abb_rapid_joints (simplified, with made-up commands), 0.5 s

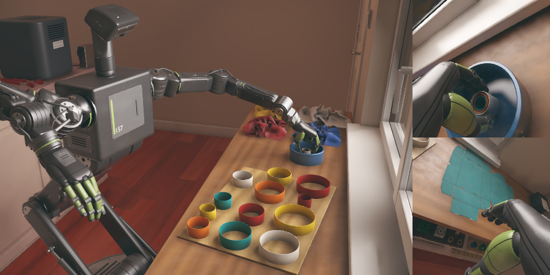R joints 39 135 -43 134 110 -35 14, 300 -410 236, 0 0 -100, 100 0 0, 96, tips 15 -12 123, 21 106 124, 4 106 125, -13 107 122, -28 104 102. L joints 67 70 -80 71 62 -46 42, 542 568 33, 1 1 -100, -88 -48 -1, 33, tips 15 -23 124, 24 -70 126, 7 -71 125, -10 -43 56, -22 -42 51. Torso joints 320. Base. Camera 949 -957 728, -46 80 -38, 87 50 -1
T_ROB_R: MoveAbsJ [38.8,135.5,-42.6,134.2,110.2,-34.9,14.4], v10, fine, tool0;
T_ROB_R: g_MoveTo 96.0;
T_ROB_R: Set_thumb [14.9,-12.0,123.1];
T_ROB_R: Set_index [21.1,105.6,124.2];
T_ROB_R: Set_middle [3.9,106.3,125.3];
T_ROB_R: Set_ring [-12.5,106.7,121.6];
T_ROB_R: Set_little [-28.2,104.3,102.2];
T_ROB_L: MoveAbsJ [67.4,70.5,-79.7,71.3,61.8,-46.1,41.8], v10, fine, tool0;
T_ROB_L: g_MoveTo 32.9;
T_ROB_L: Set_thumb [15.2,-22.9,124.0];
T_ROB_L: Set_index [24.2,-70.3,125.6];
T_ROB_L: Set_middle [6.7,-71.2,125.3];
T_ROB_L: Set_ring [-10.0,-42.6,55.9];
T_ROB_L: Set_little [-21.9,-41.9,50.5];
Set_torso [320.2];
Set_base [0.0,0.0,0.0];

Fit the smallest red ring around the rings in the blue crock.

T_ROB_L: MoveAbsJ [71.2,71.7,-77.3,75.3,61.9,-52.7,40.9], v100, fine, tool0;
T_ROB_L: g_MoveTo 59.0;
T_ROB_L: Set_thumb [15.1,-9.5,123.9];
T_ROB_L: Set_index [24.2,-83.5,125.3];
T_ROB_L: Set_middle [6.7,-83.6,125.3];
T_ROB_L: Set_ring [-9.9,-40.3,61.9];
T_ROB_L: Set_little [-21.4,-40.3,55.1];
Set_base [-0.1,0.0,0.0];
